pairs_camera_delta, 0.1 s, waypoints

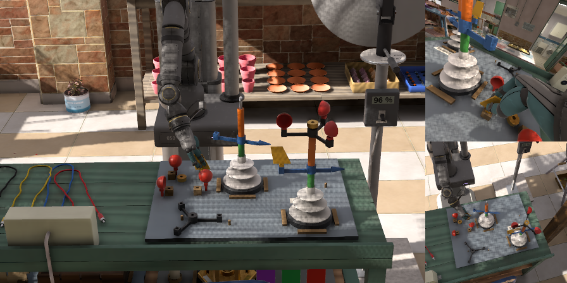R -31 62 2048, 46 80 38, -3 44 -90, 0, tips 13 30 104, 17 42 105, 4 43 105. Base. Camera 1891, -3 -89 -45

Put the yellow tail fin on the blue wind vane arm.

position x=+0 y=+0 z=+0 rotation rx=+0.4 ry=+0.2 rz=+0.7 grip=+1 thumb thumb_x=+1 thumb_y=+11 thumb_z=-3 index index_x=+0 index_y=-3 index_z=-2 middle middle_x=+0 middle_y=-3 middle_z=-1 | base forward=+0 left=+0 turn_left=+0.0
